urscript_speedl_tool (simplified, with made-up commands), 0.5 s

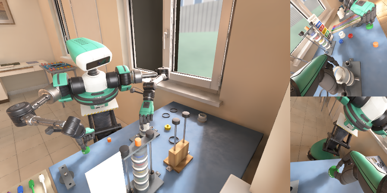R -332 526 583, 0 100 -1, -8 1 100, 0, tips 16 36 123, 16 58 125, 7 44 65, -10 41 58, -21 40 52. L -28 485 699, -2 100 0, 22 0 97, 39, tips 15 -10 124, 15 -82 125, 7 -45 63, -10 -43 56, -22 -42 51. Base. Camera 583, -2 41 91, 100 5 0

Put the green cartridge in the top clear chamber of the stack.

right: speedl(in_tool([-0.229, 0.081, -0.090, 0.00, -0.01, 1.43]), a=5)
right: rq_move(255)
right: set_thumb([-0.001, 0.003, 0.000])
right: set_index([0.000, -0.002, 0.000])
right: set_middle([0.000, 0.002, -0.001])
right: set_ring([-0.002, 0.002, -0.002])
right: set_little([-0.002, 0.003, -0.004])
left: speedl(in_tool([-0.009, 0.026, -0.060, 0.00, 0.00, 0.00]), a=5)
left: rq_move(123)
left: set_thumb([0.000, 0.013, 0.000])
left: set_index([0.000, -0.018, 0.000])
left: set_middle([0.000, 0.000, 0.013])
left: set_ring([0.000, 0.004, 0.011])
left: set_little([0.000, 0.003, 0.008])
set_base([0.000, 0.000, 0.000])
